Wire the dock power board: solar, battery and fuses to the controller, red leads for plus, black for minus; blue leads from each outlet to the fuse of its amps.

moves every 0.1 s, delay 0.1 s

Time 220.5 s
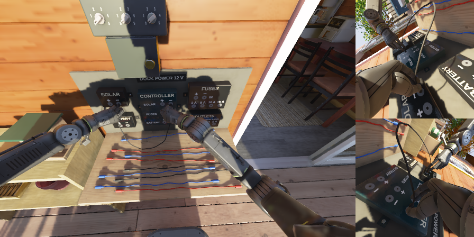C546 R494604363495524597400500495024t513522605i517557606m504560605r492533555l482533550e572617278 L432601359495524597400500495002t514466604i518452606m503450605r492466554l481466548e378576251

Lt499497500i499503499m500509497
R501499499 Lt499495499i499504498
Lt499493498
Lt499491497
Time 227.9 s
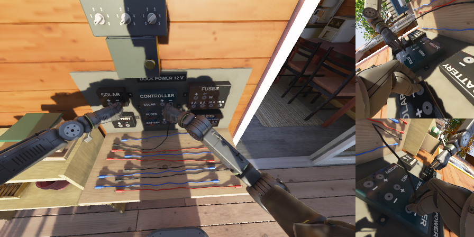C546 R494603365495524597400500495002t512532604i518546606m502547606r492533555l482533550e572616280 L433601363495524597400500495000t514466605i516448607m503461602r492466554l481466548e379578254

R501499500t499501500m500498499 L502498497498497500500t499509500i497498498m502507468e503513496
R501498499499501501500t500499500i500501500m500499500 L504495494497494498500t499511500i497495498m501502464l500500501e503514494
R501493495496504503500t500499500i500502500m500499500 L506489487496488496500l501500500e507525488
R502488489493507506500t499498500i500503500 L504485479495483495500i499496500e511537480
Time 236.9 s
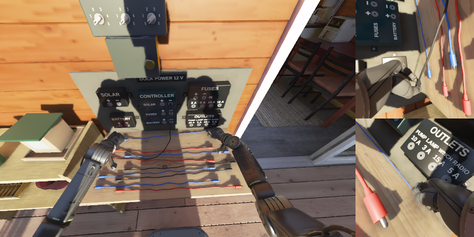C546 R553667373482590539457457580000t532570572i518588605m505536563r492533555l483533550e576622266 L422642345444572541440500420001t512470604i515451606m505462553r492465547l482465543e409620240

R500499486498501495500 L514453495500520499500
R500498480497502492500 L513454498500520499500
R500497475496502491500 L513453502500520499500
R500496473496503490500 L511454506500519500500
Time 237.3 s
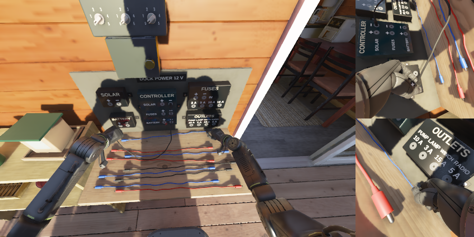C546 R553667370486591538457460580000t532570572i517590604m505536563r492533555l483533550e576623263 L426628344454572552426500433001t512470604i514451606m505462553r491464547l482465543e399613242

R501496472496503489500 L510454511500519500500t505478491
R501496473496503489500 L508455515500519500500e486475528
R502496474496503490500 L507457518500519500500
R501496479496502492500 L505460521500520500500
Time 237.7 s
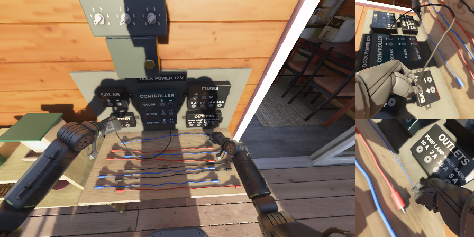C546 R553666361498594534455469584000t532570572i517590604m505536563r492533555l483533550e574627253 L430613348466572561412500452001t513471605i514451606m505462553r491464547l482465543e391602251

R502496485 L503464522500520500500
R505494492498501497500 L502469522500520500500
R508490497 L501475521500519499500
R514484501500500500500 L500482519501519499500
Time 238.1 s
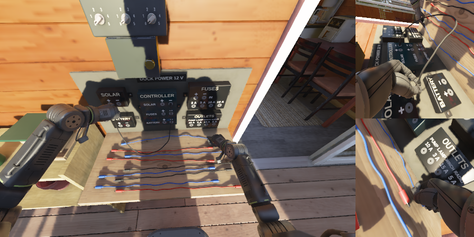C546 R554665357504595532454474585000t532570572i518589604m505536563r492533555l483533550e574628250 L432603354478572565405499468001t513471605i514451606m505462553r491464547l482465543e390597258

R518479503 L499490516501519499500
R519478504501500501500 L499495512501516500500
R516481503 L499498508501513500500
R511487502501500501500 Lt504481492i502518492
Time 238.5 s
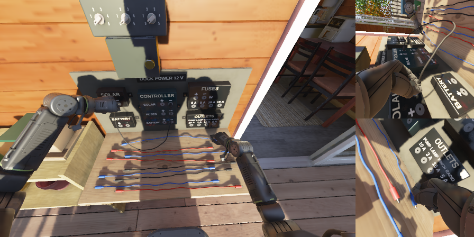C546 R558660357504595531455474585000t532570572i518588605m505536563r492533555l483533550e577627251 L432599360492572569401500488001t513471605i514451606m505462553r491464547l482465543e391594264

L500499501500505500500t504487496i501512496
L500499500500502500500t503490497i499511496
L501499499
R501499499 Li500511496
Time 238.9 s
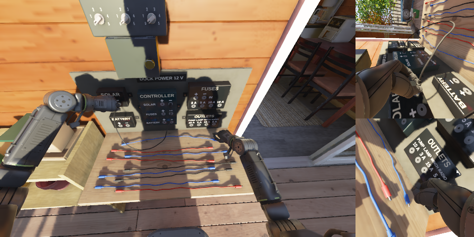C546 R561657358503595532455473585000t532570572i518588605m505536563r492533555l483533550e580626251 L432599361497572569400500495002t514471605i515450606m505462553r491464547l482465543e392594266

hold
hold
hold
L502499502t499489496
